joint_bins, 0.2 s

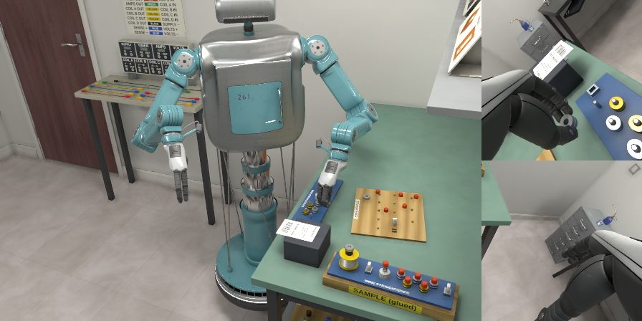R joints 31 35 -13 118 30 -96 26, 492 -283 1021, 0 0 -100, 100 0 0, 96, tips 15 -12 123, 21 106 124, 4 106 125. L joints 29 32 -32 104 41 -69 0, 490 168 901, 0 0 -100, -81 59 0, 15, tips 15 -31 125, 23 -62 125, 7 -62 125. Torso joints 370. Base. Camera 1696 -190 1778, -87 6 -49, 12 99 -7

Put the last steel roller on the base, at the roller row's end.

128 128 128 128 128 128 128 255 128 128 128 128 128 128 128 128 128 138 123 118 120 145 128 101 1 128 128 128 128 128 128 128 128 128 128 128 128 128
